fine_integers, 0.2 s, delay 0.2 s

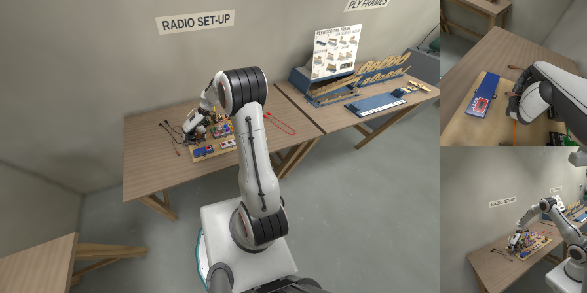R 560 142 10, -23 -7 -97, 2 100 -8, 1, tips 25 50 155, 26 82 156, 9 63 92, -14 59 82, -31 59 74. Base. Camera 12 139 715, 57 -15 -81, -25 -97 0
55981,14167,978,-421,-29069,1077,144,2519,4989,15451,2608,8242,15600,930,6284,9246,-1391,5900,8208,-3085,5907,7391,0,0,0

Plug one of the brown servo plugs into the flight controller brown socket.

56035,14151,869,-462,-29084,1043,4,2664,6961,14496,2916,6516,14629,930,6355,9106,-1448,6077,8124,-2999,5865,7388,13,-18,-2
